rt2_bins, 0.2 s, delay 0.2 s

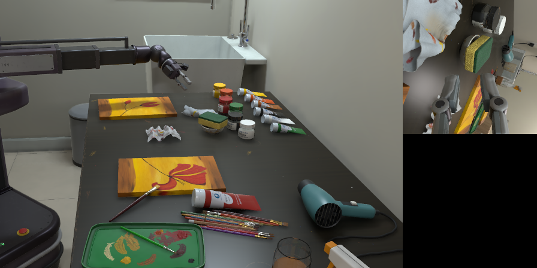R 618 590 120, 87 -11 -48, 49 11 86, 20. Camera 1590 -787 666, -49 77 -41, 83 56 5

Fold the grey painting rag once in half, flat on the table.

0 128 128 112 128 128 128 180
